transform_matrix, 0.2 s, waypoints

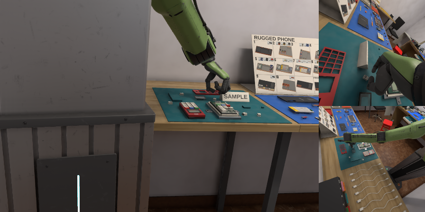R 441 -581 28, -2 9 -100, -56 -83 -6, 5, tips 17 33 107, 18 62 108, 6 43 74, -10 40 66. Base. Camera -638 17 355, 90 -30 -31, -29 -95 7
matrix: 0.830 -0.557 -0.024 0.441 -0.553 -0.828 0.092 -0.581 -0.072 -0.063 -0.995 0.028; gripper: 0.005; thumb: 0.017 0.033 0.107; index: 0.018 0.062 0.108; middle: 0.006 0.043 0.074; ring: -0.010 0.040 0.066
base: 0.000 0.000 0.000

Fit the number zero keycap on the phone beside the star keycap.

matrix: 0.830 -0.557 -0.024 0.441 -0.553 -0.828 0.092 -0.581 -0.071 -0.064 -0.995 0.025; thumb: 0.017 0.033 0.106; index: 0.018 0.061 0.109
